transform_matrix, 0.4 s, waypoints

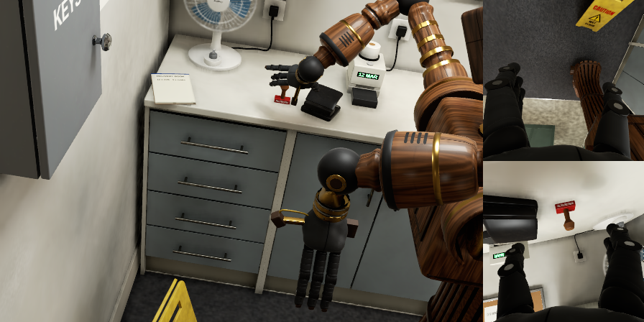R 472 -592 1029, 11 -76 -64, 99 3 14, 126, tips 0 -76 145, 23 74 147, 0 74 147, -23 103 129. L 434 372 1164, 0 0 -100, 0 -100 0, 126, tips 0 76 145, 23 -74 147, 0 -74 147, -23 -74 147. Camera 584 1136 1949, 1 -81 -59, -99 -10 12
right matrix: 0.089 0.990 0.112 0.472 0.645 0.028 -0.763 -0.592 -0.759 0.140 -0.636 1.029; gripper: 0.126; thumb: 0.000 -0.076 0.145; index: 0.023 0.074 0.147; middle: 0.000 0.074 0.147; ring: -0.023 0.103 0.129
left matrix: 1.000 0.000 0.001 0.434 0.000 -1.000 -0.002 0.372 0.001 0.002 -1.000 1.164; gripper: 0.126; thumb: 0.000 0.076 0.145; index: 0.023 -0.074 0.147; middle: 0.000 -0.074 0.147; ring: -0.023 -0.074 0.147

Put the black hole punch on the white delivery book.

right matrix: 0.269 0.905 -0.330 0.379 0.574 -0.426 -0.700 -0.620 -0.773 -0.001 -0.634 0.980; thumb: 0.000 -0.075 0.145; ring: -0.023 0.102 0.130
left matrix: 1.000 0.000 0.001 0.435 0.000 -1.000 -0.003 0.371 0.001 0.003 -1.000 1.164
